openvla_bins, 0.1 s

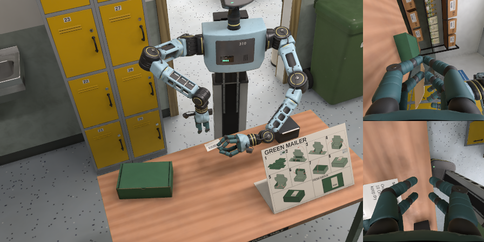R 102 35 1860, 5 66 75, -20 -73 65, 21, tips 19 -19 131, 19 19 131, -19 18 131, -19 -19 131. L 183 126 1734, -97 24 -6, -19 -87 -46, 0, tips 19 5 130, 19 -8 130, -19 -5 131, -19 8 131. Base. Camera 2223, -8 -75 -65

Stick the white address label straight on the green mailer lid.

128 128 128 128 128 128 50 128 128 128 128 128 128 128 128 128 128 128 128 128 128 128 128 128 128 0 128 128 128 128 128 128 128 128 128 128 128 128 130 125 127
